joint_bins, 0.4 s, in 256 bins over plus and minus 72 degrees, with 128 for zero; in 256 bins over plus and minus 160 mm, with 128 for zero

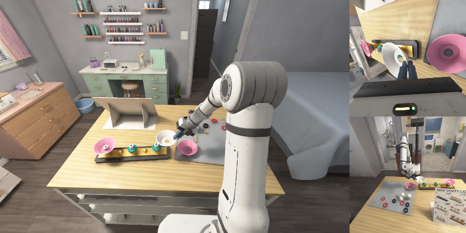R joints -3 23 116 48 55 -36, 503 161 958, -8 60 -79, 8 -79 -61, 4. Torso joints 471. Base. Camera 9 153 1514, 78 2 -63, 3 -100 0

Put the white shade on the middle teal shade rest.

108 131 121 133 120 143 1 128 128 128 128
